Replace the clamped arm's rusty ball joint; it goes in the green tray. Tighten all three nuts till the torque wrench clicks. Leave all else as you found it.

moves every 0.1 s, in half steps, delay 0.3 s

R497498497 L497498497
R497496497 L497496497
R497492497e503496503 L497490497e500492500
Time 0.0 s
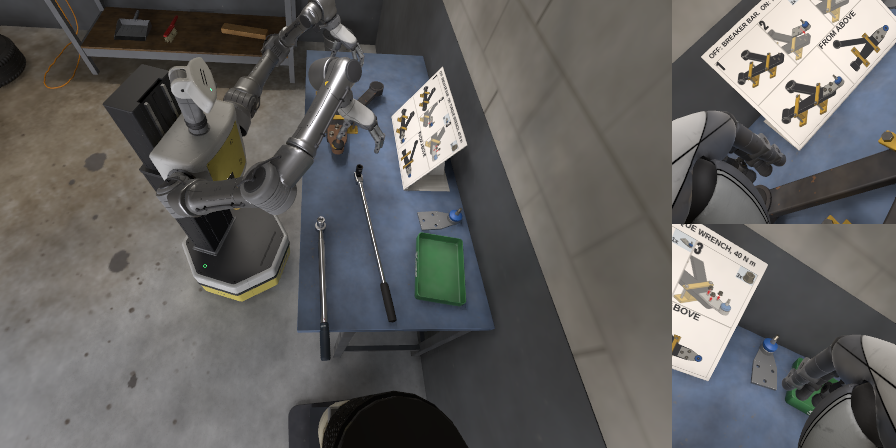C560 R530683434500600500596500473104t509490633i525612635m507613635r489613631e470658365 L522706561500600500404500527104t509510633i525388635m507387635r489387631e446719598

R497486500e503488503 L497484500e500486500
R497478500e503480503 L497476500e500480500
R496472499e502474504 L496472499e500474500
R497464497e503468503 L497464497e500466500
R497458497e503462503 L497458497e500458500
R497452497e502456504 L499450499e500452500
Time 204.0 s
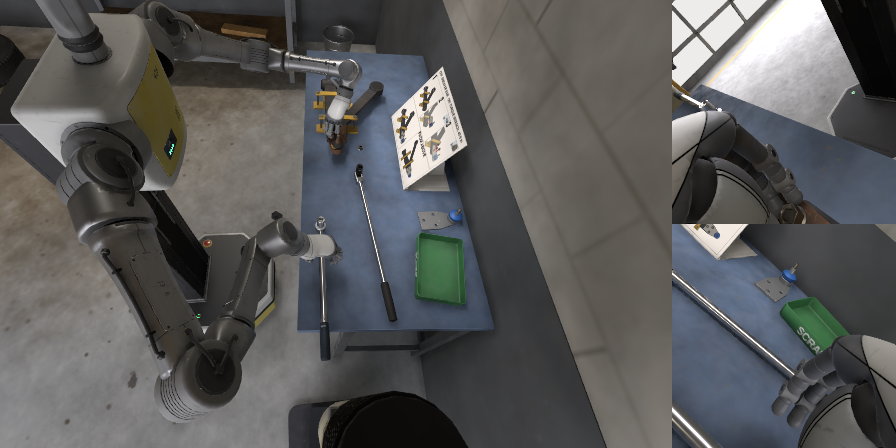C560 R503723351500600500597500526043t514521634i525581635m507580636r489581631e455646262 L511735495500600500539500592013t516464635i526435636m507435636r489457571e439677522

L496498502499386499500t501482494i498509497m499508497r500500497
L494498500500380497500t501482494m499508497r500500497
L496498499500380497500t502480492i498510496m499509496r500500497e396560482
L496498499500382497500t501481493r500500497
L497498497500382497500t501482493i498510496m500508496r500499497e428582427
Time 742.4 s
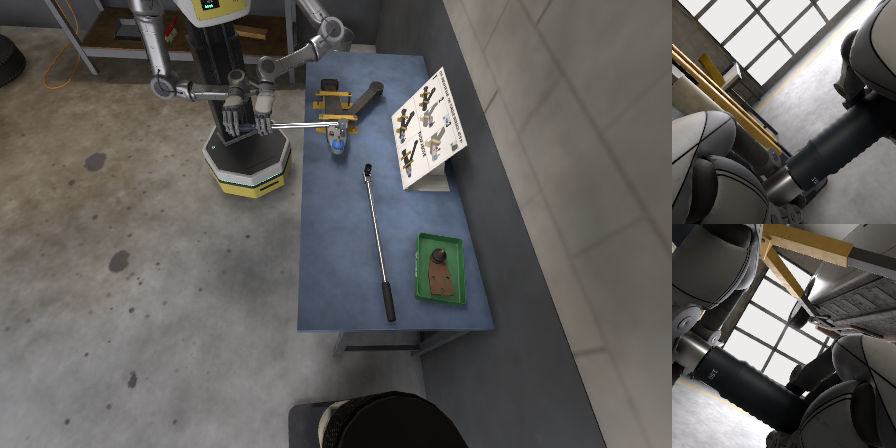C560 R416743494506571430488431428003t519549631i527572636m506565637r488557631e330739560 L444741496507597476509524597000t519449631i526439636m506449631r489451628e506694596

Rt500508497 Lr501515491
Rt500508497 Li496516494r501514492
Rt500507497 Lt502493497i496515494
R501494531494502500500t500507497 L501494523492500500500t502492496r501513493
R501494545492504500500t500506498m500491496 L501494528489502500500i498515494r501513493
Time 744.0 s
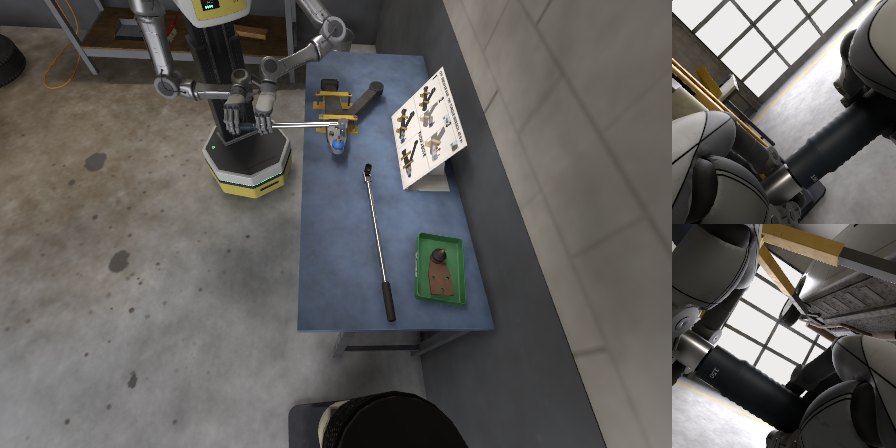C560 R416743497503570429485430430008t519549631i527577638m507570639r488559632e333740564 L444741497506596473514526595000t519447630i526438636m506448631r490450629e508694600

Rt500506498i495474494 Lt501494498i496517495 B496515489
Rt499506498 Li496520494
Rt499506498i496472494m498481493 Lt501496499i496522493r504513494
Rt499505498 Lt501496499i496523492m500502499
Rt499505498 Lt501496499i496524492
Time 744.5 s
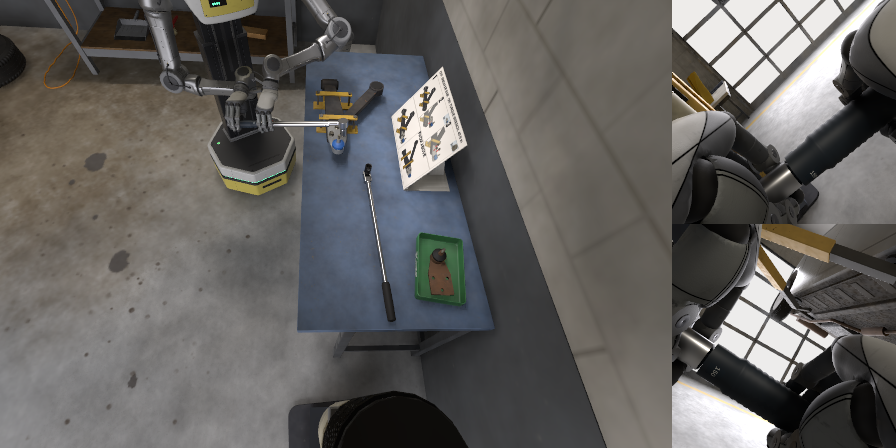C560 R416743502499571430481431430010t519551630i527581638m508574640r488559632e336740573 L444741501504596473519526595000t520445629i526433637m506447632r484448630e513694600

Rt499504498i496473494 Lt501496499i495524491m500501499
Rt499503498 Lt501496499i495525491r498514492
Rt499503498 Lt501497499i495526490
Rt499503498 Li497526490r499515492
Rt499504498 Li495527490
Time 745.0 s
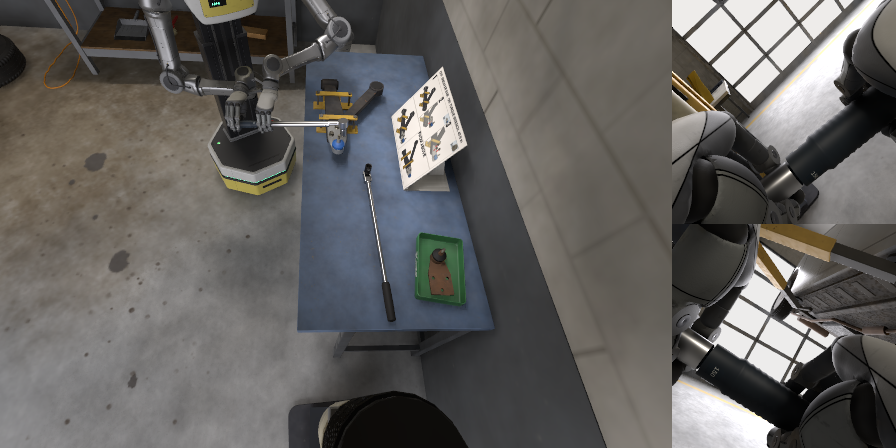C560 R416743502499571430481431430010t519551631i528581638m508574640r488558632e336740573 L444741501504596473518526595000t520445630i525434637m506448631r491447630e513694600

Rt499505498i495472494 Li490526490
R500492511497500500500t500506498 L500490514497500500500 B499504497
Rt500507498m499480493 Lr501512493 B497514490
Rt500506497 Li491527489 B495524483
R501492540t500506497m498482493 L502490532t501496498r501511494 B495524482
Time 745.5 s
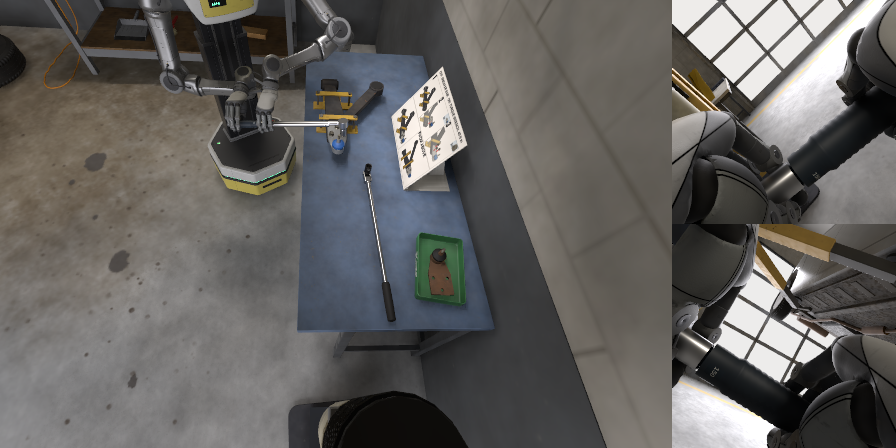C560 R416743502500571430481431430010t519551630i528580638m508574640r488558632e337740573 L444742500504596474517525595000t519447631i529436637m506448631r488450629e513694599

Rt499505497i495474494 B497514490
Rt499504498i495475494m498482493 L499490530493504499500i491529488
Rt499504498 Lr501512494
R503490541493500502500t499504498i496474494
R504490545t499506498m498481493 Lt500498499i495529488
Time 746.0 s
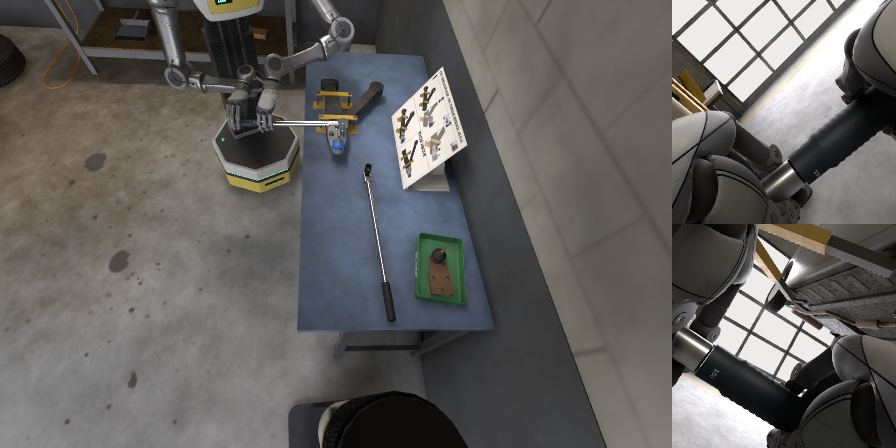C560 R416743504497573431478432430010t519550630i528579638m508573640r488558632e340740580 L445741502503597476521523595000t519446630i529434637m506448631r488449629e517693597

Rt500507497i495473494
Rt500507497 Lr498513493
Rt500506497
Rt499506498 Lt500499500
Rt499506498
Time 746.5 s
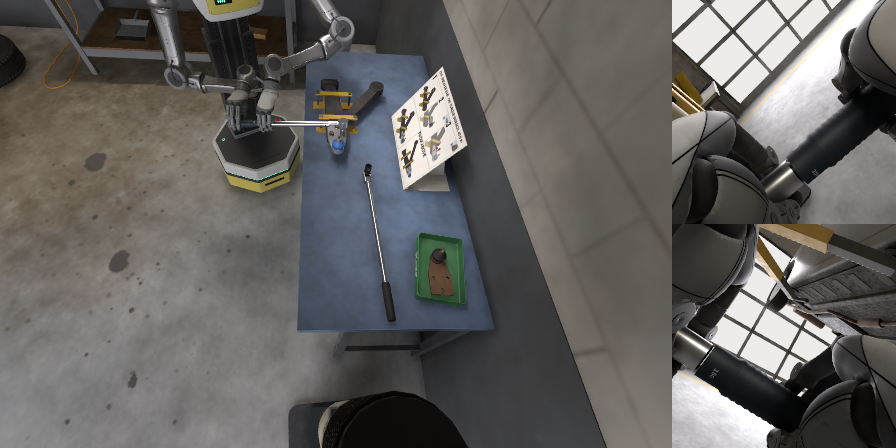C560 R416744503497573432478433429009t519551630i528580638m508574640r489558632e340740580 L444742502504597476522523595000t520446630i524434636m506448631r491448630e517692598

Rt499505498 Lm500502500r500513492
R502490513497500500500t499505497i496473494 L502490513497500500500 B499504497
Rt499504498i496474494 Lt500499500 B497514490
R502492524t499504498 Li497528489m500502499 B495524483
R504492539493502502500t499504498 Lt500499499 B495524482
Rt499505497 Lt500500499r503510495 B497513490
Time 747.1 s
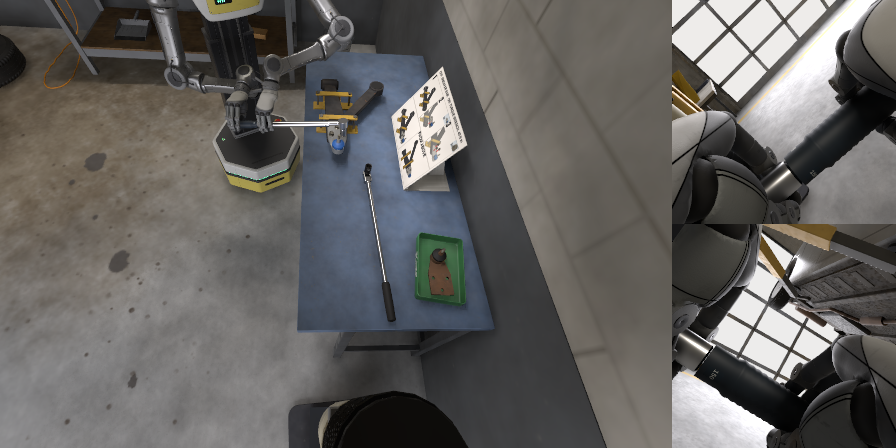C560 R416743501497575434477435428009t519550631i529578638m508573639r489558632e342739580 L444742500504598479523520595000t519447631i523435636m506448632r486451628e517690595

R500492511499500499500t500506497i495475494 L498492511499500499500t500499499i493530488m500503498r504511495 B501497502
Rt499506498 L495492511i492530489
R501492520496500502500t499506498 Lt500500501
Rt500506498 Lt500499500
Rt500507497 Lm499500500r503508496
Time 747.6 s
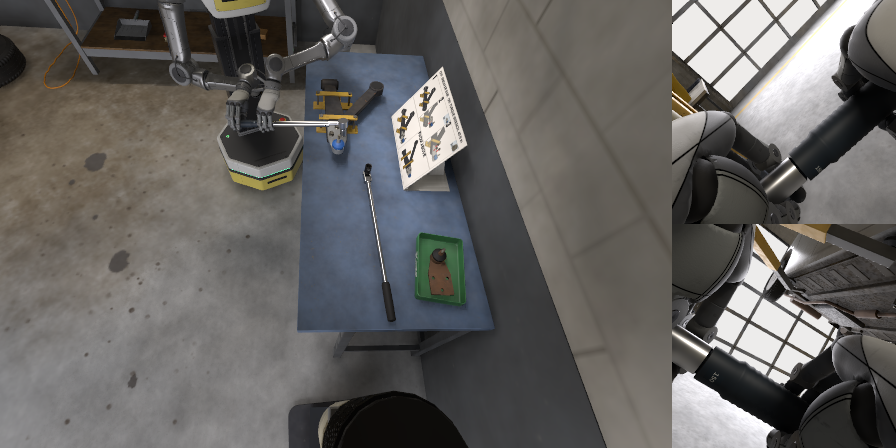C560 R416743501496576435475436427009t519549631i528576637m508573639r488558632e343739583 L445742500504598482524517596000t519447630i527435636m506449631r487453628e518689592

Rt500507497
R501494528t500507497 Lt501497499r503508496
Rt500507497
Rt500507498 Lm501500500
Rt500507498
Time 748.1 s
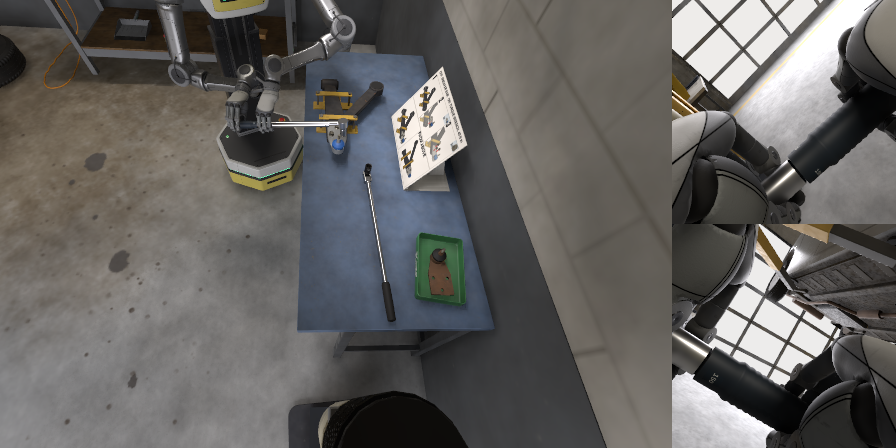C560 R416744501496576435475436427009t519549631i527576637m508572639r488557632e344739583 L445742500504598481525517595000t519448631i527435637m505450631r491452629e518689592

R500492511499500499500t500507497 L500492511499500501500t501496499r499509496
Rt500507497 Lt501496498r498508495
Rt500507497 Lt501495498
Rt500507497 L501492523493502499500
R502494524496502502500t500507497 Li494528489r501506497
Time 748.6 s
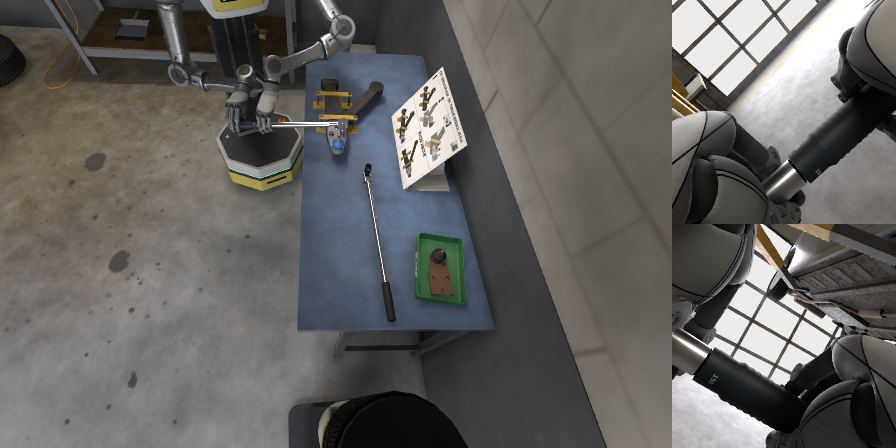C560 R416743500497577436475437426008t519549631i527575637m508572639r488557632e343739582 L445742499504599484524515596000t519448631i527436637m506449631r491452629e517688591

Rt500507497 L502492521t501494498
R501494525t500506497i496479495 Lm499500500r501505498 B502492506
Rt500506497 Lt501494497r501505497 B505478516
Rt500506497 Lt501494497i496529488r501505497 B509463528
Rt500507497i496479495 Lt501493497r501505497 B512451537
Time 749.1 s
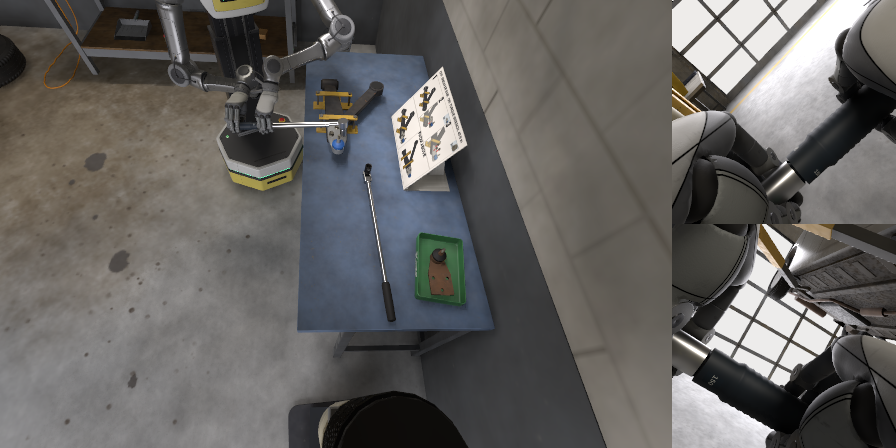C560 R416743499496576436476437426008t518549631i527575637m508572639r488557632e343739581 L445741499504598483524515596000t519447631i524435637m506449631r488452629e517688590

Rt500509497 B514444543
Rt500511496i497484496m499489496r500504502 Lt502491497r500503499 B515441544
R502500507499500501500t501513495i498489497m499494498 Lt502489496i494524489 B515444542
Rt501511496i499494498m500499500r500501500 Lt503486495r500501500 B513451536
Rt500507498i499496499m500501501r500497499 Lt503485494i495520490r500499500 B510462527
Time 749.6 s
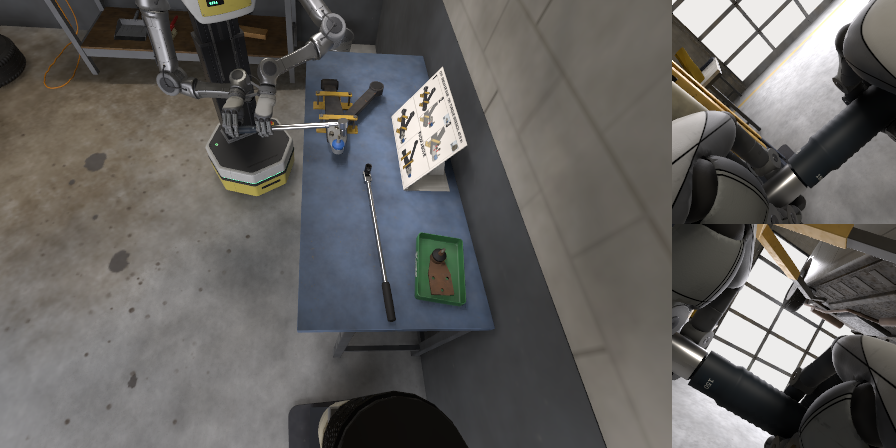C560 R416742489505575434485436425002t518544633i525564635m507560635r489554630e333739559 L444741492507598483511516598000t518452632i526442635m505450631r489454627e505689590

R503500503t500504499i500497500 Lt503484493 B506477516
Rt500504498 Lt504483493i495518491r500498501
Rt500505498i499495498r500499499 Lt504482492r500498501
Rt499503499i499495499 Lt504481492i496517492r500497501
Rt499504499i499496499 Lt504480491i492516493
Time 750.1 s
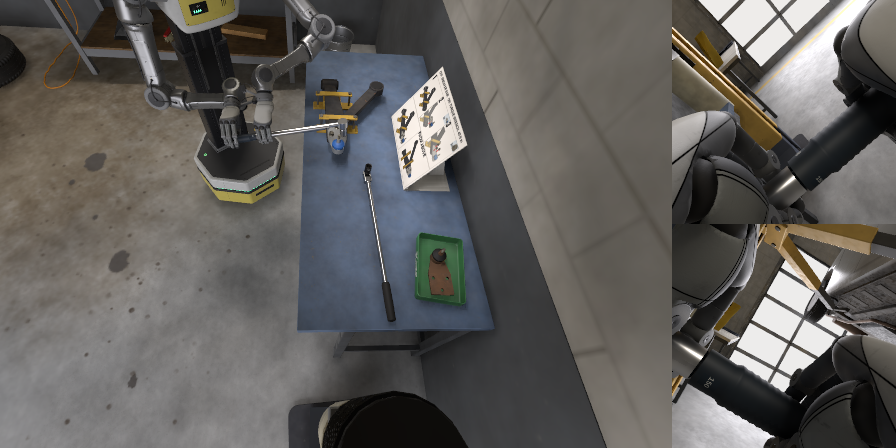C560 R417743479510575435492436424004t518544633i526566636m507562637r488555631e329739542 L445742484508598483503517598000t518452632i525443635m505450631r489453628e497689589

Rt500506498i500495499 Lt504479491i492515493
Rt500507498i499494498 Li494515493
Rt500506498 Lt504480490i497515493
Rt499505499i499495499 Li496514494
Rt499505498 Li496513495
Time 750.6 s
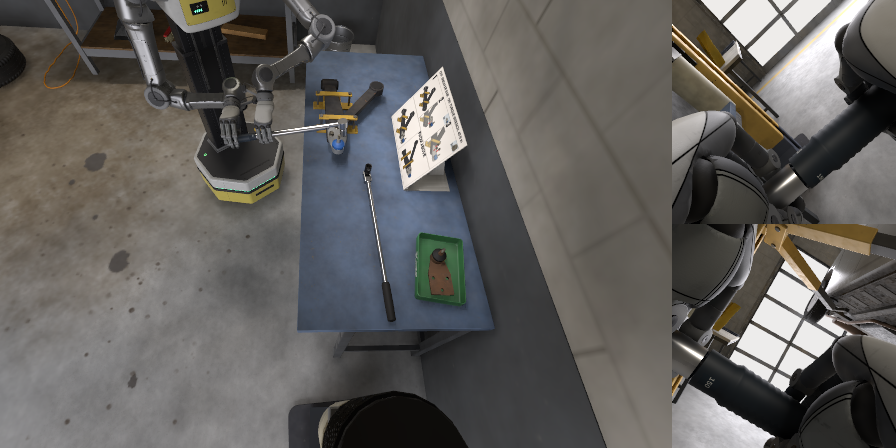C560 R417743479510575435492436424004t518544633i526566636m507562637r488555630e329739542 L445742485508598482503517598000t518451632i527443635m505450631r489450629e497689588

Rt499505498 Li496513495
R499498501t499504499 L500498503500500500500i496512495
R500496494500494500500t499504499r500499500 L500496497500494500500t504482491i496512495
R502496486501488501500t499504499i499495499 L501494493500488500500i496512496
R506494476503480500500t499503499 L501492487500484500500t504483491
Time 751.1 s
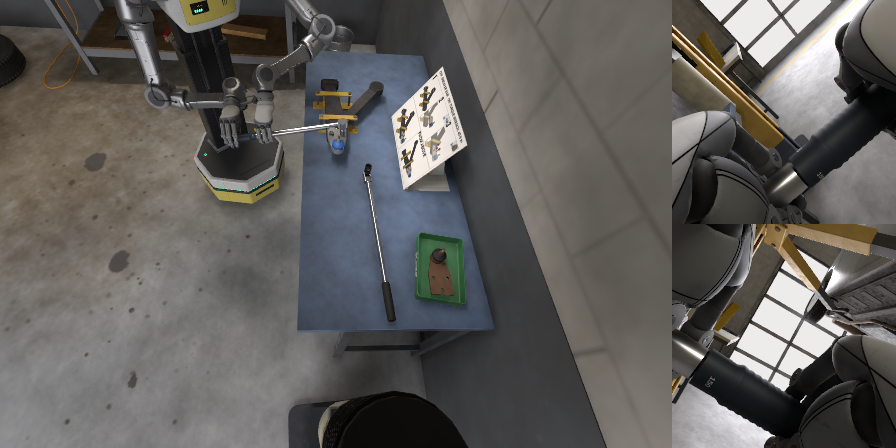C560 R417743479510575435492436424004t518544633i526567636m507562637r488555630e329739542 L445742485508598482503518598000t519450631i527441635m505450631r489450629e497690589

R508496469504476501500t499502499i500496499m500496498r500502501 L501492482501480499500t503484492i497511496
R509494462504474501500t499502499m500497498 L502490477501476499500t503485492
R513494457504472501500t500502500i500497499 L504490476501474499500t503486493
R523494455503474500500t500503499r500501500e480476440 L508490471499476499500i498511496
R531494452500478500500t500505499r501499499e495476441 L513492466499480499500t503487493r499502500
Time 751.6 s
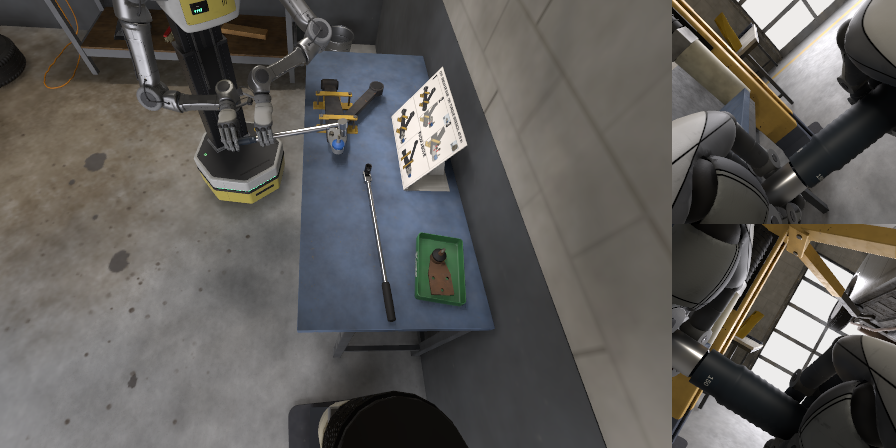C560 R419743472519578440505438422003t517543633i526565636m507559635r488555631e322736535 L446741480511598485487517598000t519449631i525440636m505449631r489449629e491692584

R533494457499484499500t500503499i499496499e507480452 L515494467499484499500t503488494i499510497r499503500
R527494465499488499500t500503499r501499500 L513494474500488500500t502489494i498509497r500504499
R516494483t500502499 L508494488500492500500i498509497
Rt500503499i500499500 L506494500t502490495i498508497r501505498
Lt499505501m501492504r500501500
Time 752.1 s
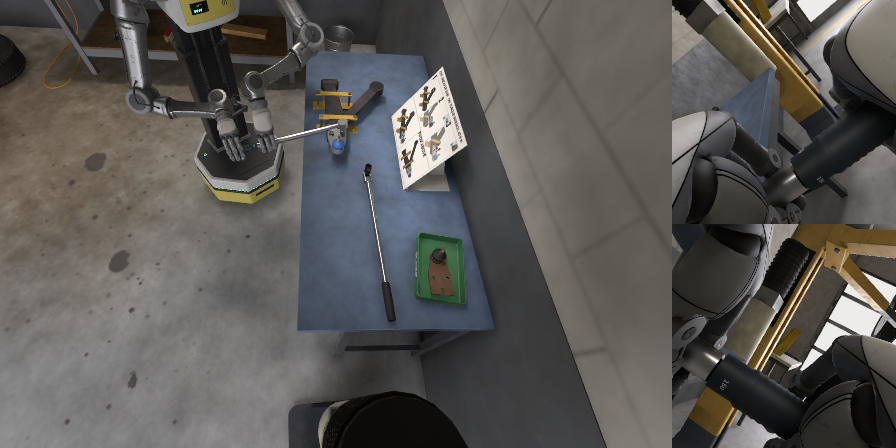C560 R426742460530578445518439423001t517542633i525561635m507558634r489556631e320731522 L449741472514598487472517595000t519449630i527441636m505449631r488448631e484692577

Rt500504499m500499500 Lt499508502i499503499m501493504r500499500
R500496506t500504499 Lt499504500i498503499m501495503
R495496520497504500500t500503499 L498498517496504499500t500498499i498504498m501500500
R488494539493508499500t500503499 L492498529493508499500t501493498i498507498m500503499r500501500
R485494557490510499500i500500499m500501500 L489498541491512497500t502489496i498509496m500503498r500501499e524510533
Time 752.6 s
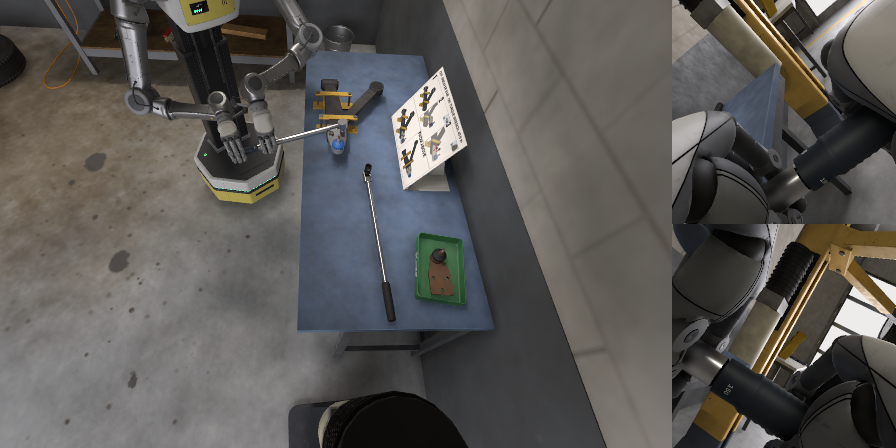C560 R426742459530578445519439423001t517542633i525561635m507558634r489556631e320731522 L449740471514598487470517594000t518455631i526442635m506443635r489447631e484692576

R481494570489512498500t500501500i499497499 L487498548490512499500t502490496i498511496r500502499e527510536
R482494571487512496500 L487498551490512499500t501493498m500502499
R485492568489510498500t500502499i498490497m500497499 L487496548491510497500i497512496r500502499
R488488557491508497500t500505498i498486496 L488494539t501496499
Rt500505498i498484496r500488496 Lt500498499m500501499
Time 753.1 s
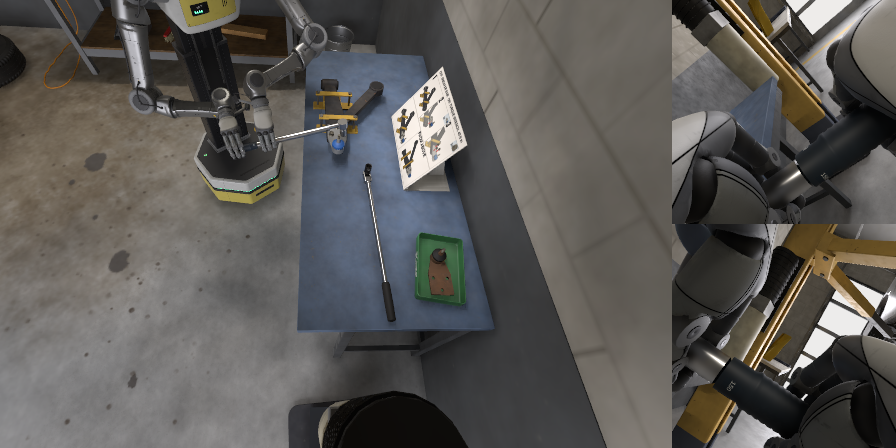C560 R424743467526574438512434426007t518544633i526572637m507562636r489567635e320735530 L448741476514597480478523595000t519448629i526438636m506445633r488445631e489694583

Rt500506498i498482496m499492497 Lt499499500i498515495r501504498
Rt500508497i498480495m499491496r500486495 L492494526t499500501i498515496m500501500
R491486541490502499500t500507498 L492494526494502500500t499500501r500504498
Rt500506498r500487495e500500503 Lt499500501m500501500r500504498 B498509494
R493486540t499505498i497480495r500488496 Lt498510504i498509498m500497501r500499499 B495523483
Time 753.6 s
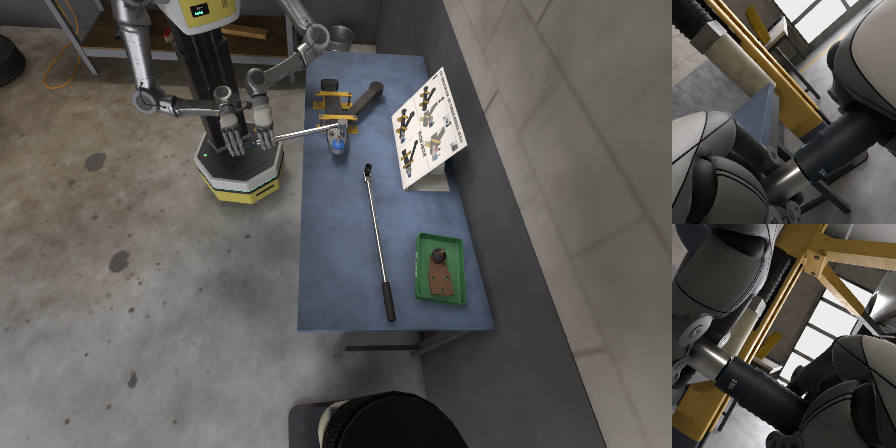C560 R423743470525574438510434425003t519549631i526574637m507564637r489570635e321736533 L448741478515597479481524595000t519448630i527434637m506444634r489442632e490695585

Rt499504498r500489496 Li498511497m500496501 B493538471
Rt499503499i497480495 Li497514496m500496501 B492546465
R498486520497500500500t499502499m499489496r500488496 L499486518497500500500i497521495 B503488509
Rt499502500r500487496 Li496526494r500505498
Rt499502499 Li496530492r500506498
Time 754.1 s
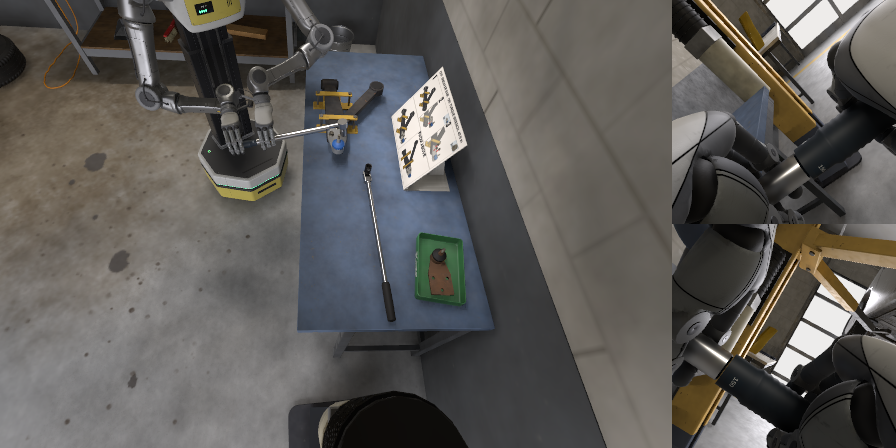C560 R422743475521575437506435424006t519551630i527578638m507568638r489574635e324735545 L447741483513597478487524596009t517457634i527424638m507439636r489436633e497695588

Rt499504499r500488496 Li493534490m500503499r500507497
Rt500506497 Li494530489r500506498
R511490532t500507497i496484496 Li495528489
Rt500508497r500493497 Li498530489r500507498
Rt500507497 Li497530488
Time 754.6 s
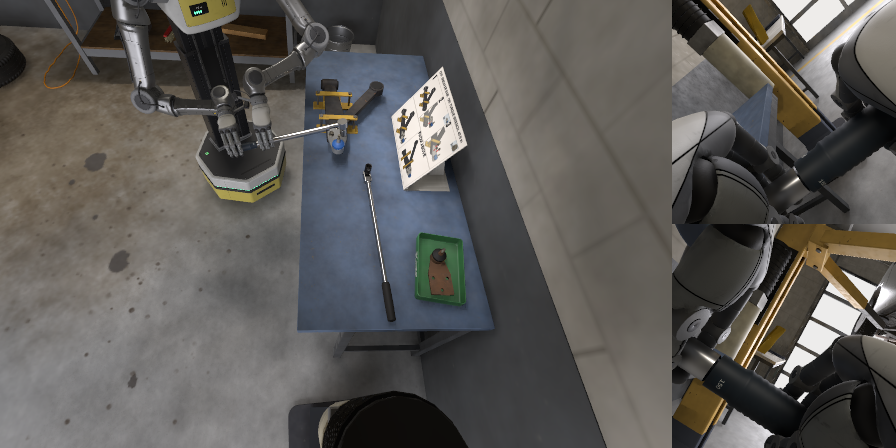C560 R422743469525576439510436424005t518546633i527571637m506564637r489570633e321735534 L446740478514597479481523595005t517458634i523433637m506440635r489438632e491694585

Rt500508497 Li491531487r500506498
Rt500507498 Li495532486
R502492510500500500500t500508498 L499492510499500501500i492532486 B500499500
Rt500508498
Rt500508497
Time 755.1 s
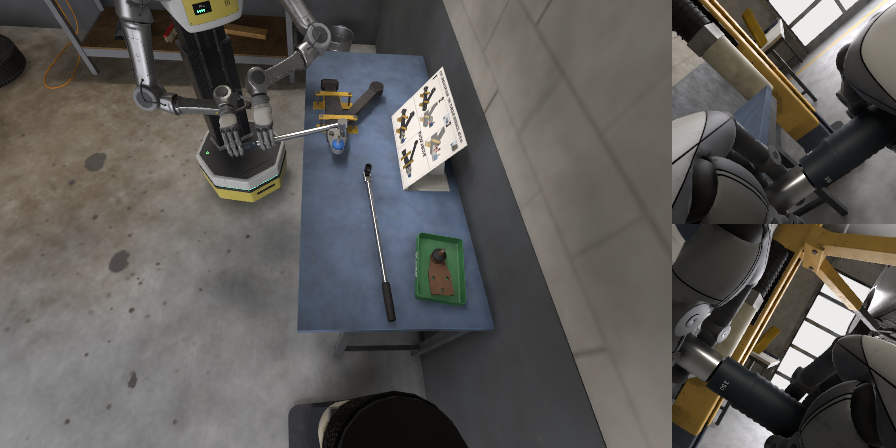C560 R422743470524575438509435424005t518546632i525570637m506564637r488570633e322735536 L447740478514597479482523596004t517458634i527435637m507440635r488440631e492694584

Rt500508497r500494498 L496494521496502499500
Rt500508497
R498494523494502500500t500506497i498486496m500493497 L496496524i494528487
R495496531492502500500t500505498i498487497 L497498527494504500500r501502499
R493496540487504499500t500504498 L497500530493504499500
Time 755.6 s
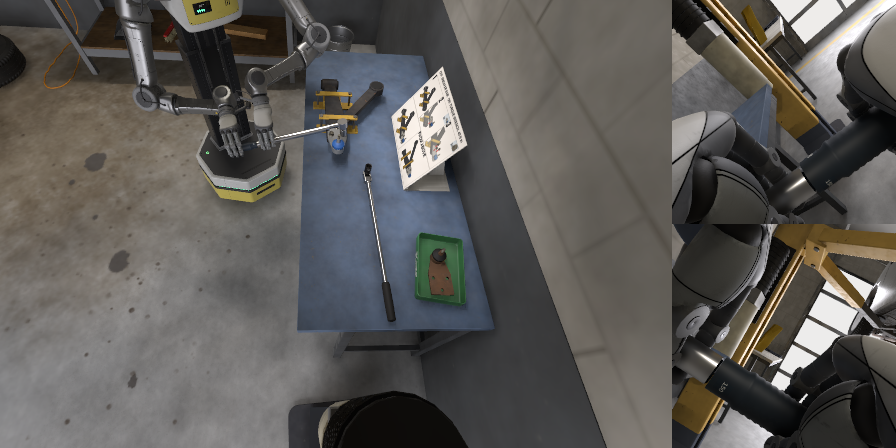C560 R422743468524576440509436423005t518545633i526570637m506563637r488570633e322735535 L447740476514597480481523596002t517458634i526438636m507440635r488442631e491693583

R492494547487504499500t500505498 L495502531491506497500r501501499
R492494547487504499500t500505498 L497502530
R493492543t500504499 L497500527494504500500r500499500
Rt500504499
Rt500504499
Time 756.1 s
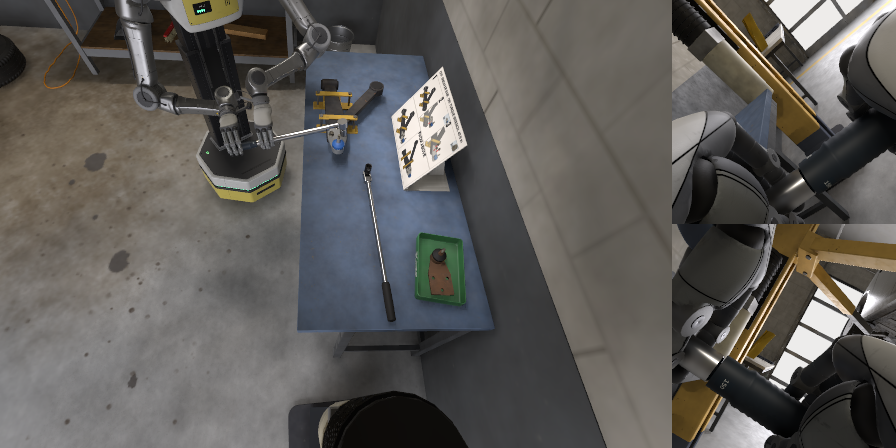C560 R421744471524572435507432427006t518546632i526573637m506565637r488571634e321736537 L447741478514596477484526595001t517458634i525440635m507440635r490443630e492695585

Rt500503499 Lr499498501
R494488538494504500500t499503499i498483496 L498498526
R490488551493506499500t499502499 L497498533497504500500
R489488558492508500500t499502499 L495498537497506500500
R490488554t499502499m500490496r500491497 L497498533497506500500i495525488
Rt499503499
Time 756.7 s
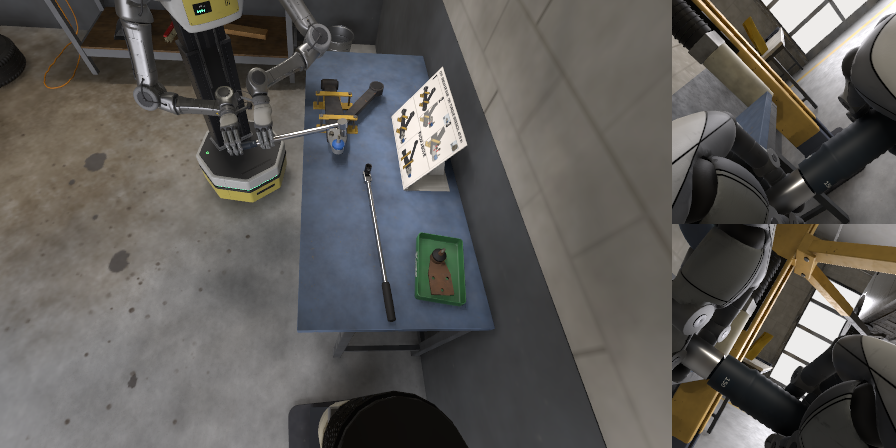C560 R421744472523572435506432427007t518547632i526574638m507566638r488573634e322736539 L447741478514596476484526595001t517458634i525441635m507440635r489441631e492695586

Rt500504498i497479495
Rt500504498m499487495
Rt499504498i497478495 Li495525489 B499503498
Rt500505498i497477495 B497514489
Rt500507498m499486495r500488496 B494529478
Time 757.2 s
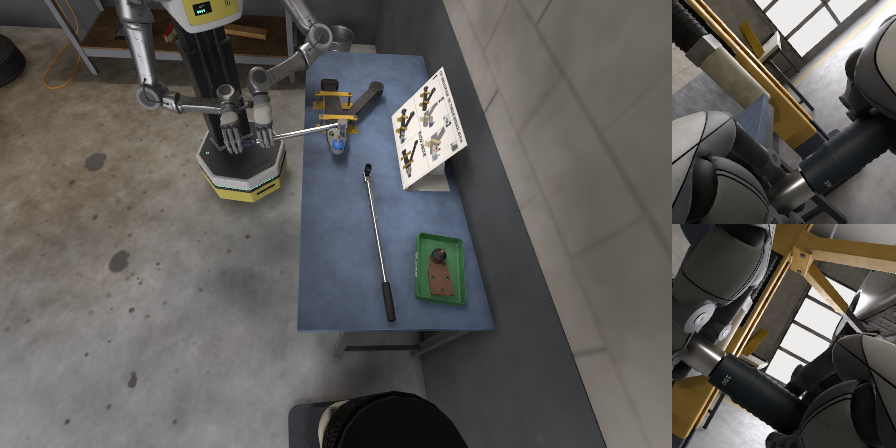C560 R421744474522572435505432427008t518549631i527577638m507568638r489575634e322737541 L447741479513596476486526596001t517458634i526441635m507440635r488440631e493695587

Rt500507497i496476494 B492541469
Rt500506498r500488496 B491543467
Rt499504498i496476494m499485494 Li496528487 B492534475
Rt499503499i497477495r500488496 Li496528487 B495517489
Rt499503499r500489496 Li495530486
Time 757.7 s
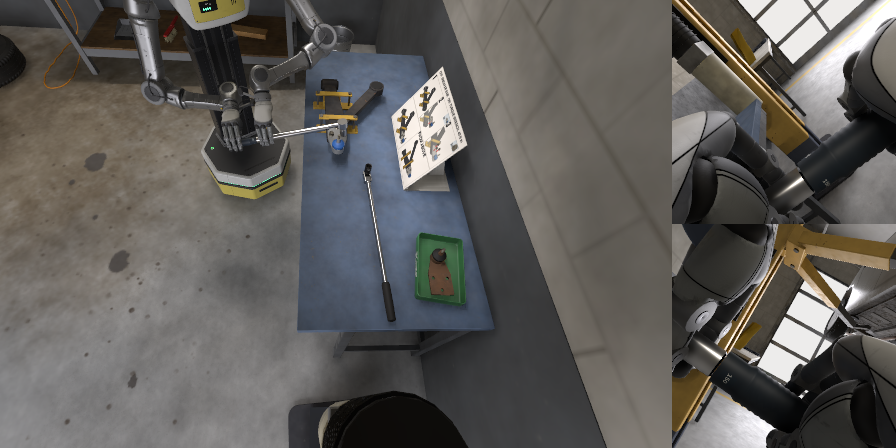C560 R419745481516573433500433426008t519550631i526578638m507570639r489577635e326737556 L445741485511596475494526596002t517458634i524438636m507440635r488440631e501695589

R495490537490502499500t499504498 L496502519
R496486545t499504498i497475494
Rt499504498r500489496
Rt499504498
Rt499505498i496475494
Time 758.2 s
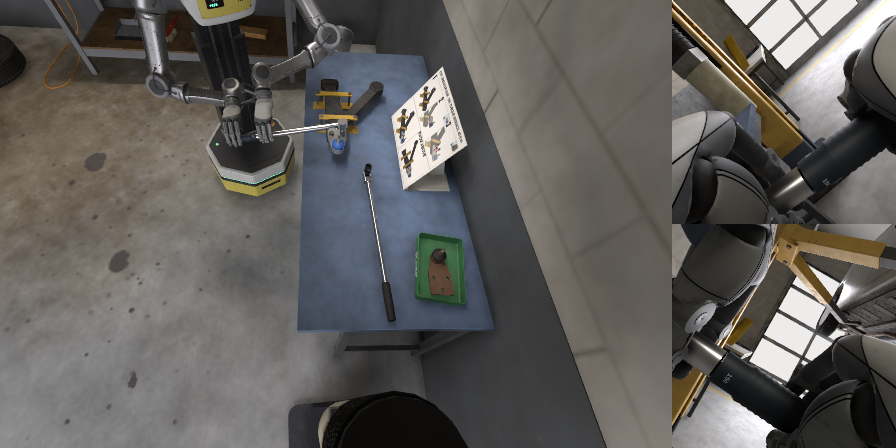C560 R419745483516573433498433426008t519550631i527579638m507570639r488578634e327737560 L445741486511596475496526597002t517458634i525438636m507440635r488440631e502695589

Rt500507497i496474494m499484494r500490497
Rt500507497
Rt500507497
Rt500507497
R499490510499500499500t500507497 L499490513497500500500 B501497503
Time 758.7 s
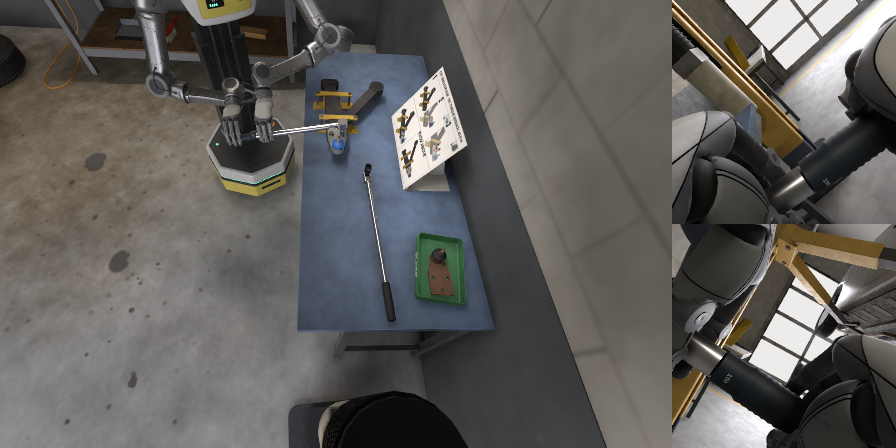C560 R419745484515573433498433426008t519550631i526578638m506570639r488578634e327737560 L445741487511596475496526596002t517458634i525438636m507440635r488440631e502695589

Rt500507497 B503485511
Rt500507497 Li494531486 B507470523
Rt500507497 B511457532
R495496526493502502500t500507497 L496494516497502500500 B513452536
Rt500508497 B512456533
Rt500509496i498482495m500491496 B509467524
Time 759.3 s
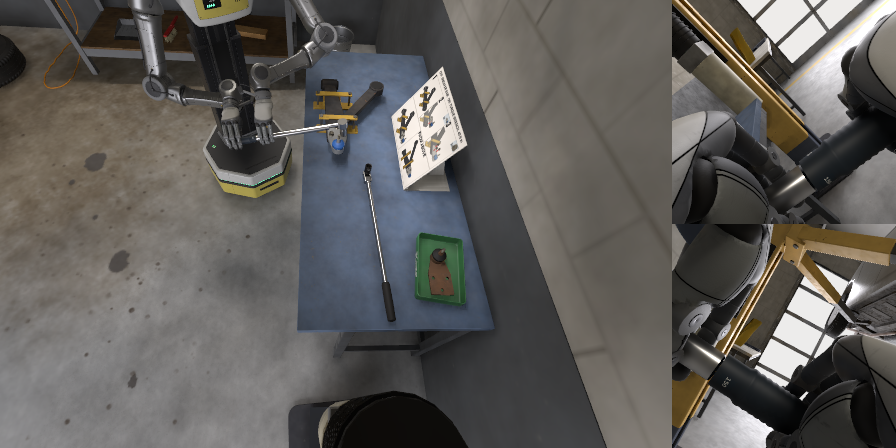C560 R420744477521574436502434425005t518548631i526574637m506566638r488574633e324736548 L446740482513596476489525596002t517458634i526439636m507440635r488440631e496695586

Rt501511496i498486496m500494498 B505483512
R500498511t501511496i498489497m500496498 L502492516i496518490
Rt501512496m500497499 Lt501494499i497516492
Rt501512496 Lt501493498i497514492
Rt501512496 Lt501493498i497514493
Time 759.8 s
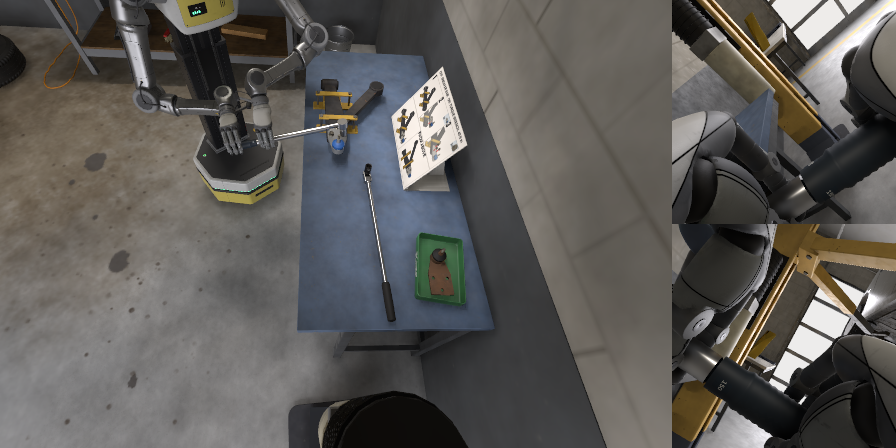C560 R421744471524573436507433426003t518544633i525567636m506560636r488568631e321737534 L447740477514596477483526595002t516462635i524448633m507440635r488440631e490695585

Rt501509497i499490498 Lt501492498i498513493
Rt501509497m500497499 Li498511494
Rt501508497i499491498 Lt501492498i497510495
Rt501507498m500498499r501500500 Lt502492498i498510496
Rt501506498 Li499509497
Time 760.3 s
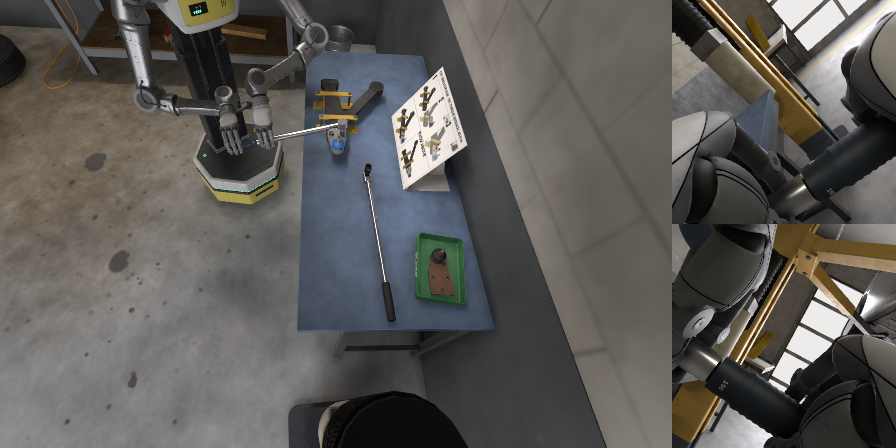C560 R421744471524573436507432427004t518544633i525568637m506560636r488568631e321737534 L447741477514596476483526595001t517461635i524447633m507440635r488440631e490696585

Ri499491498 Lt502492498i500509497
R504496496t501506498r499500500 L501496499500500500500t502491498i498509497
R512494478i499492498m500498499 L507496487i498509496
R521492460t501505498 L511496474i498508496
R529492443500498500500i500495498m500499500r500499500 L517496464500500500500t502490497
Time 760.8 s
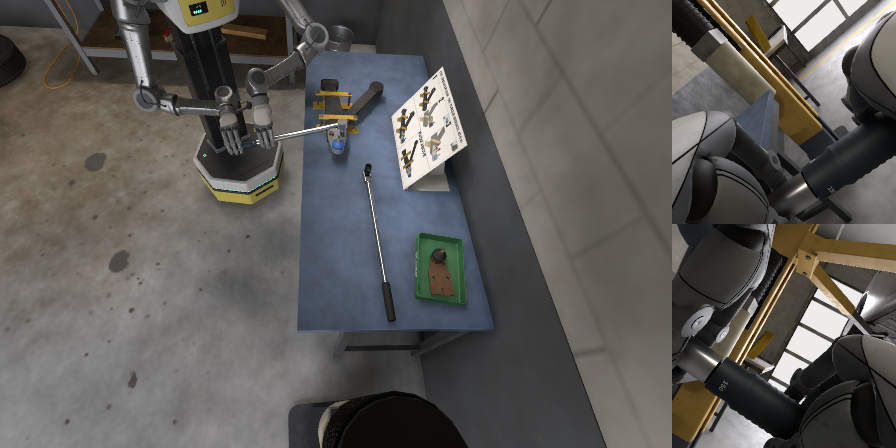C560 R422744471524573436507433426005t517543633i525568637m506561636r489569631e321736534 L447741477515596476483526595001t517460635i525444635m507440635r488440631e489696584

R536490427501492501500t501506498i500496499m500498499e527480443 L523496453501494501500i498506497
R537490417506484503500t501508498e516472427 L525496447504484504500i498506498
R530488424506478503500t500505499i500499500m500499499r500499500e501468426 L523496453507478504500
R518488451507474504500t500504499e484470444 L515496473509476503500i499507498
R506490479507474504500t500505499e475474460 L507496493507478501500
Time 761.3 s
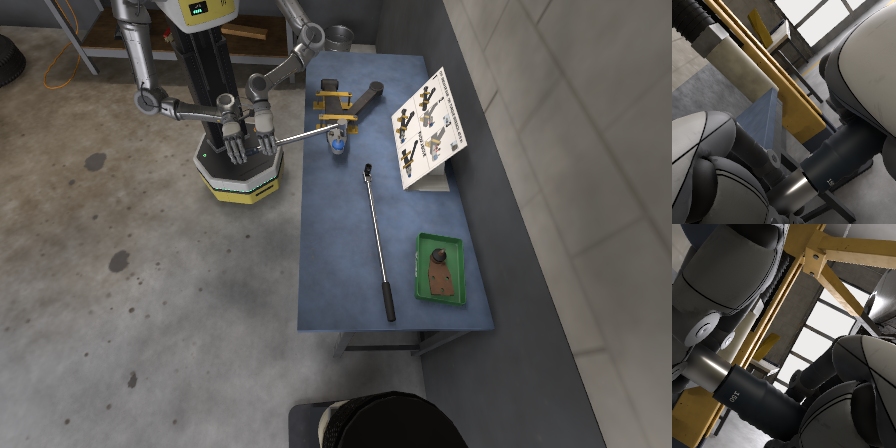C560 R429743455527574438512434426001t517542633i525562635m506558635r488568631e327733522 L451740466515597479477524594000t517457634i524442634m507440635r488440631e485693577

R498490496507478501500t500506498r500499500e472480471 L502496504506480500500
R496494502504484501500t500506499i499497499 L499498507504486501500t501496499
Rt500506498r500499500 Li499508497
Rt500506498r500499500 Lt500497499
Rt500506498 Lt500498500i500508498
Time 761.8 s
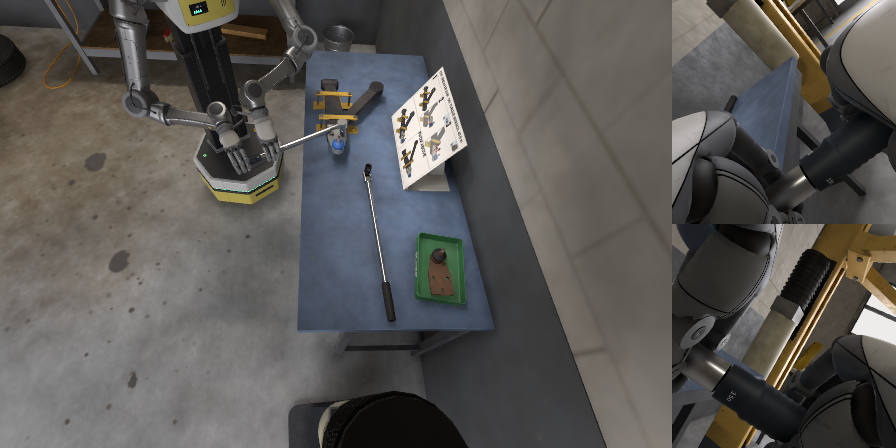C560 R432742448536578448528438426003t517541634i525562635m506558634r488567631e321727513 L453740462516598488460518590000t518455633i524441635m507440635r488440631e478691570

Rt500506498r500499500
Rt501514495i499494498m500498499r500498499 L506498508504500501500t500501500i500501499m500503500r500503500
R496494504t503525490i498489496m500494498r500496499 L522498518511500505500t500496499i499504499m500501500r500506500
R495494506t504532485i498484493m500492496r500495498 L548498528516500507500t502483493i498511496m500505498r500506500e532480513
R495496506500502500500t503529486 L570496539513500507500t503472487i497517493m499507496e549478527
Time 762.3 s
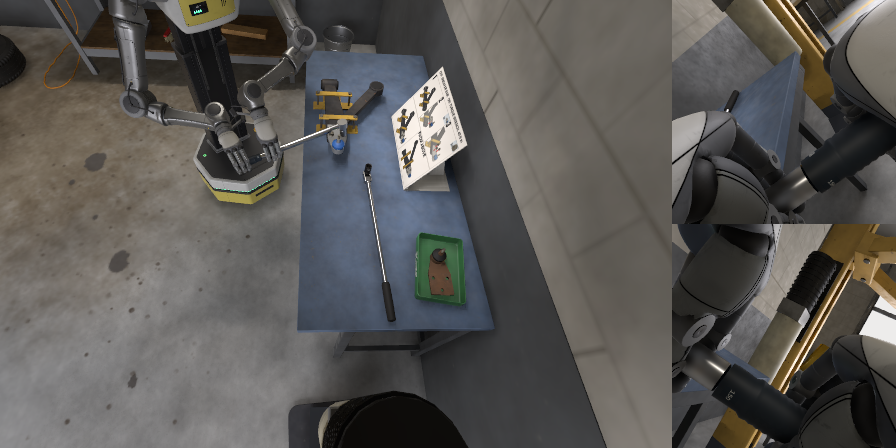C560 R432742448537578449529438427002t517541633i524560635m506557634r488565631e321727513 L454740462515598489459516590000t517457634i525441636m507441635r488441631e478691569

R495496506t502526487i497482492 L589492545509500505500t503470484i496520490m499508495
Rt502524488m499496498 L603490551t503473486i495520490
Rt501524489 L608488552496500499500t502475487
Rt501523489i499481492 L603488548484500493500t502475487m500504498e559500577
Rt501523489 L602486544476502488500t502475487e555506585
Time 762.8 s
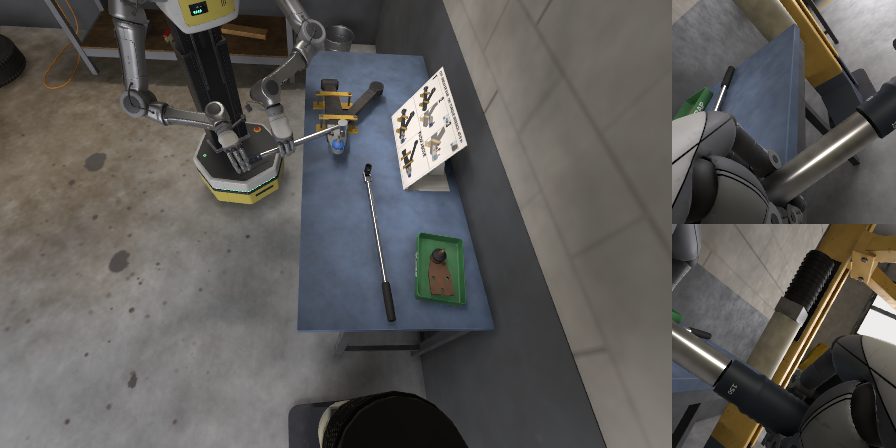C560 R432742448536578449528438426000t518547631i523561634m507554633r488560629e321727513 L471740471511599499459506591000t519450632i525442635m506447632r488447631e490687578

Rt501523489m500495497 L600484542470504485500t502475487e546512588
Rt500523489 L595482542473502488500t503474486i495518492
R496496504500500500500t500522490 L588480541481502491500t503474486
Rt500522490 L573482536490502496500t503474486
Rt500522490 L556482528496500499500t503473485i503521490
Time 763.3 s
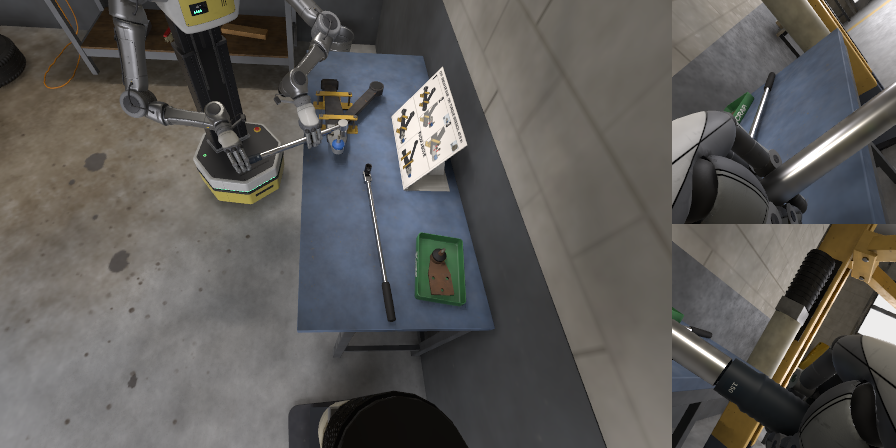C560 R432742448536578449528439426000t518547631i525561634m506554632r488560629e321727513 L496737481520596479462527588000t519450632i524442635m506447632r488447631e503690599

Rt500522490 L536484520t503473485
Rt500522490 L520486511t503473485
Rt500522490 Lt503473486
Rt500522490 Lt503473486
Rt499522490 Lt503473486
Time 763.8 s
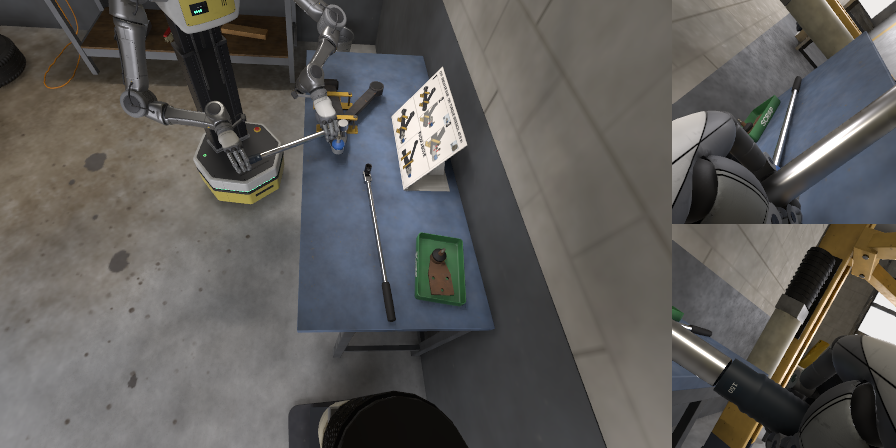C560 R432742448536579450528440425000t518547631i525561634m507554632r488560629e321727513 L508735487522594475463532587000t519450632i521441635m506448632r488447631e507689609

R495494506t499522490 L503488503t503473486i500520491
R495488506t499522490 L501482501t504473486
R496480504t499522490m499495497 L501474501t504473486e508480494
R494472503t499522490 L500464500t504473486i495520491e511476491
R494466500t499521490 L497460497t504473486e510476490
R493464493497496500500t499521490 L494456497500498500500t505473485i494520490e507478487
R492466479497492500500t499522490 L489458495499494499500t505474486e502484483
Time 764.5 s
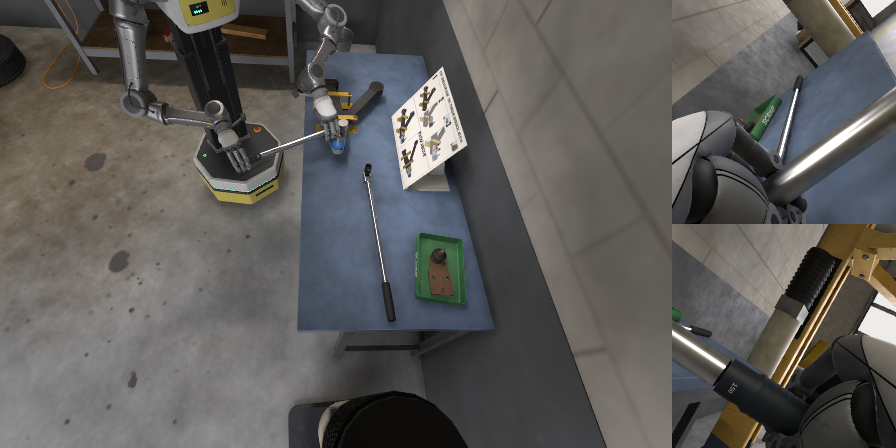C560 R432740448536579450528439425000t518547631i525561634m506554632r488560629e321727512 L509733487522594475462532587000t519450632i527443635m506448632r488447631e508687609

R495476462497486497500t498522490 L480464495497488500500
R496486449497482497500t498522490 L473476494497484500500i495521490
R498492443496480499500t498522490 L471482492499482499500
R500494445496480499500t498521490e488464461 L473490494499484499500t507473486
R501494452496482499500t498521491e493468463 L477490495499484499500t507473485
